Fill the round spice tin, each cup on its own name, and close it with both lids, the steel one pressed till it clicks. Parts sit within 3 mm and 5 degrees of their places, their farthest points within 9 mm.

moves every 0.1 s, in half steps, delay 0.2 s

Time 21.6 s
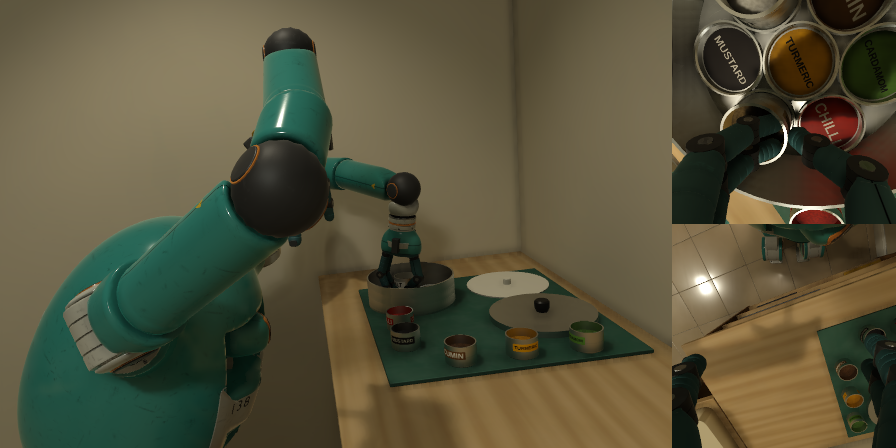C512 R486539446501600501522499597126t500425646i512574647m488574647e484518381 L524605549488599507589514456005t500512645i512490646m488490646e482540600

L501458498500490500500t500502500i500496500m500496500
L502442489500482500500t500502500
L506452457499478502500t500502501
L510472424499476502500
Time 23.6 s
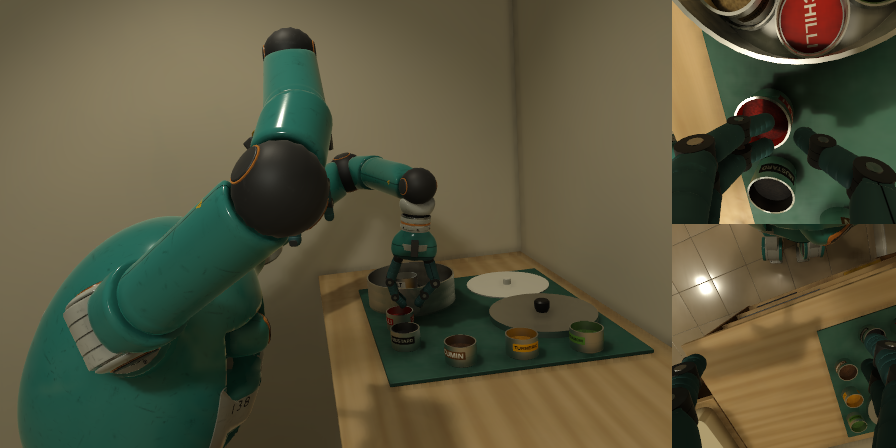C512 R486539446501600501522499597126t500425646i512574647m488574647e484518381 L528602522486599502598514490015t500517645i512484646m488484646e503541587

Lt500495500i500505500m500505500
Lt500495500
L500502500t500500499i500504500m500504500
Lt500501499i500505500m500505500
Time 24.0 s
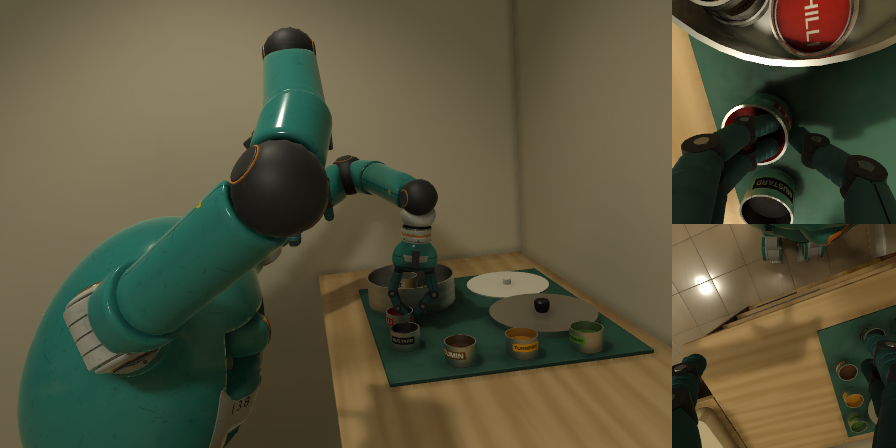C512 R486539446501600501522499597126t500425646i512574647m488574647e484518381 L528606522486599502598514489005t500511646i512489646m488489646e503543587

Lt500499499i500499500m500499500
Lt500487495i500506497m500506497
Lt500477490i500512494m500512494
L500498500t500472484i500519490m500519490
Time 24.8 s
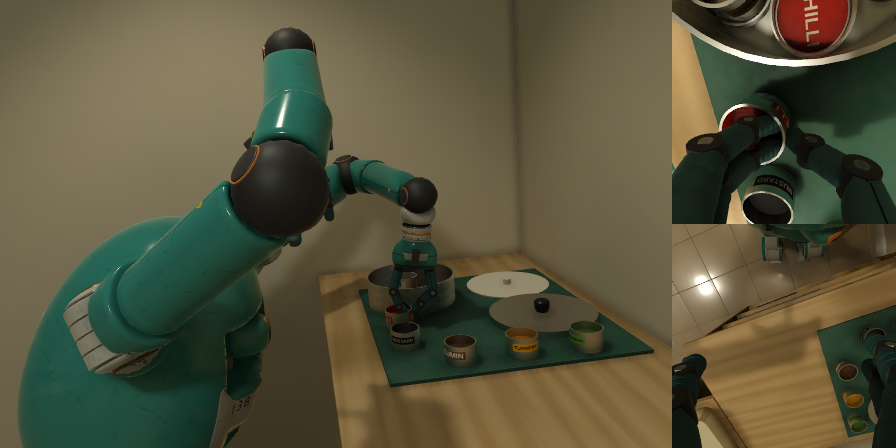C512 R486539446501600501522499597126t500425646i512574647m488574647e484518381 L528604522486599502598514490000t500507644i512491646m488492646e503542587

L509428520500480500500
L517440537500478500500
L526464554500478500500
L532486567500478500500
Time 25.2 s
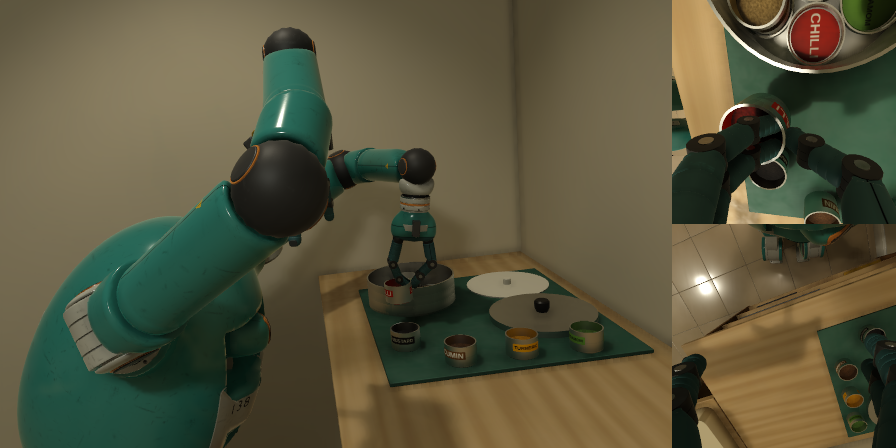C512 R486539446501600501522499597126t500425646i512574647m488574647e484518381 L529590525486599500599514503000t500507644i512492646m488492646e501539589

L533498572500478500500
L531502571502478501500
L525502558502478501500
L520502540500480500500
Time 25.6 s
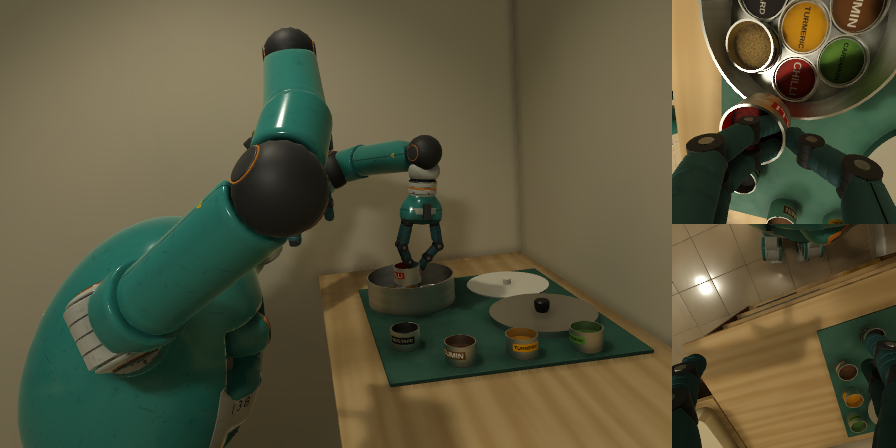C512 R486539446501600501522499597126t500425646i512574647m488574647e484518381 L536587539486599497597514519000t500507644i512492646m488492646e494539594

L511502521
L501500506501498498500
hold
hold
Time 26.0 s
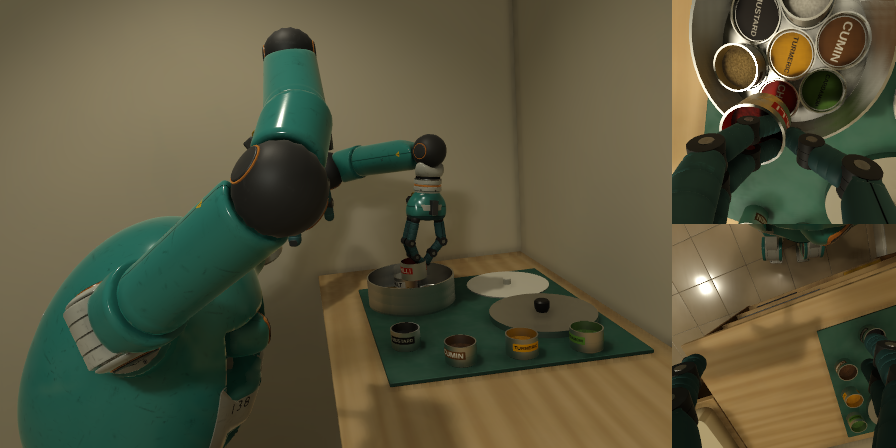C512 R486539446501600501522499597126t500425646i512574647m488574647e484518381 L539587547486599495594514530000t500507644i512492646m488492646e490540596

L502518501
L502538501
L502556501
L500562500
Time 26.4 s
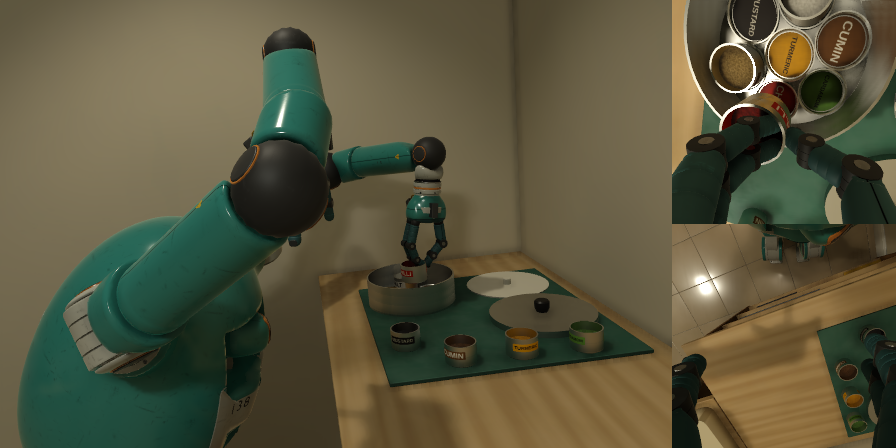C512 R486539446501600501522499597126t500425646i512574647m488574647e484518381 L539590547487599496594514530000t500507644i512492646m488492646e490540596

L500552500
L500536500
L500528500
L500522500
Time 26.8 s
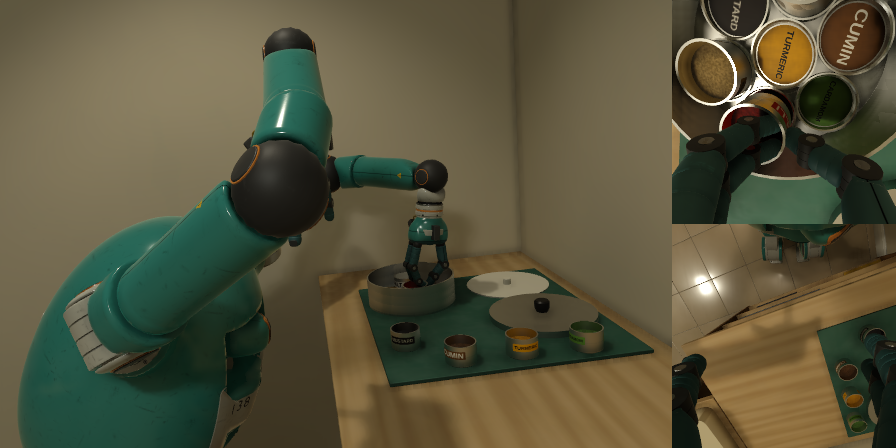C512 R486539446501600501522499597126t500425646i512574647m488574647e484518381 L539601547487599496594514530000t500507644i512492646m488492646e490542597

L500512500
hold
Lt500478487m500521489
hold
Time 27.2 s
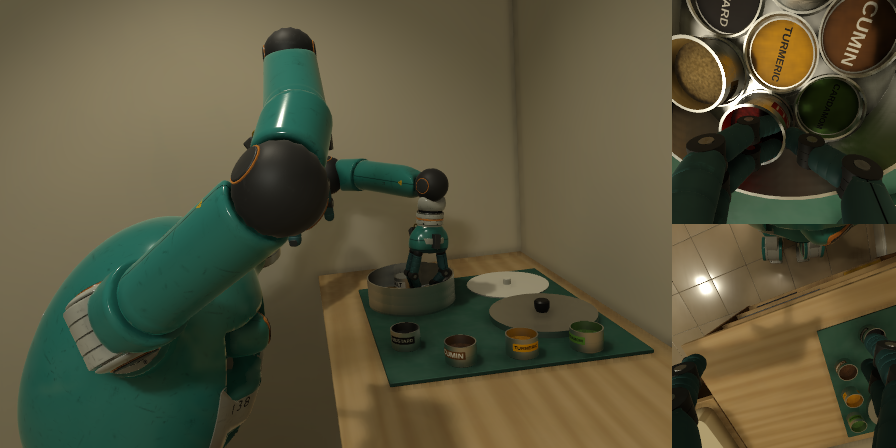C512 R486539446501600501522499597126t500425646i512574647m488574647e484518381 L539605547487599496594514530000t500508644i512492646m488492646e490542597

Lt500483491i500515493m500516492
L500502500t500494497i500505498m500505498
Lt500501500i500499500m500499500
Lt500502500i500498500m500498500
Lt500503500i500497500m500496500
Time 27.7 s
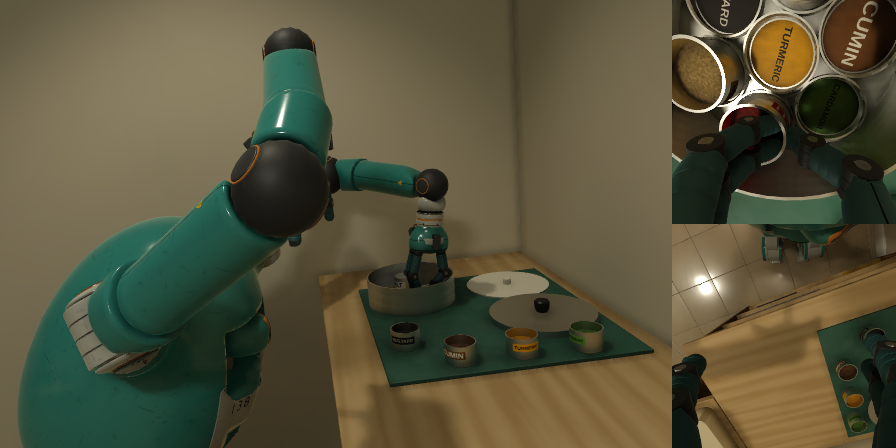C512 R486539446501600501522499597126t500425646i512574647m488574647e484518381 L539605547487599496594513530001t500509645i512491646m488491646e490542597

L500500500i500496500
L500498500m500497500
L500490500i500497500m500497500
L500478500t500503500i500497500m500497500
L501456498500506500500t500504500e500486496
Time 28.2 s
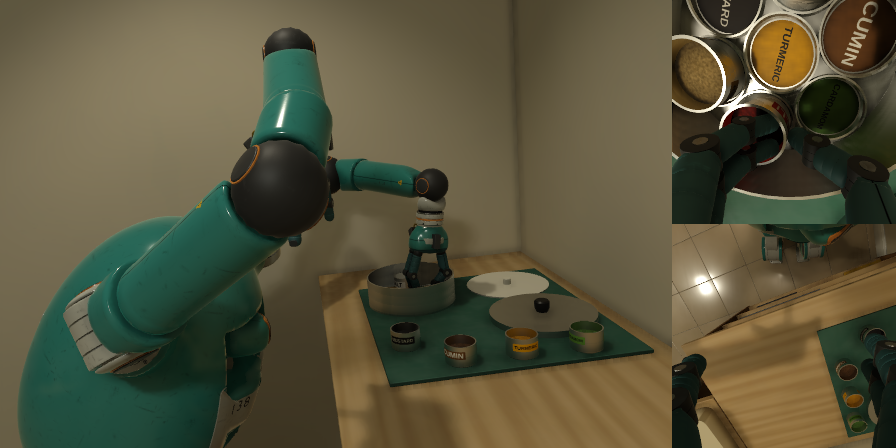C512 R486539446501600501522499597126t500425646i512574647m488574647e484518381 L539605547487599496594514530007t500512645i512488646m488488646e490542597

L499442490500514500500i500498501m500498501
L490450459500518500500t500503501
L481472425500518500500
L478488406500518500500m500499500
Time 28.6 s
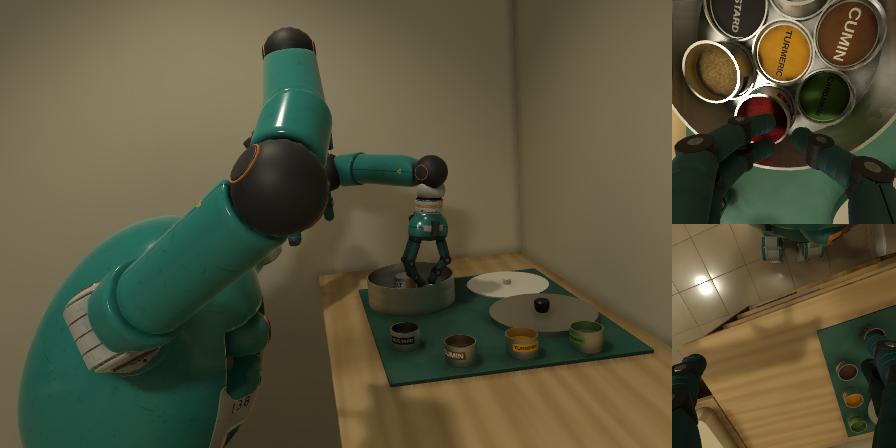C512 R486539446501600501522499597126t500425646i512574647m488574647e484518381 L539596546487599496596513525013t500515645i512485646m488485646e490540596

L476496403499518502500
L474500404499518502500e554492451
L476500405500518500500
L476500405500518500500
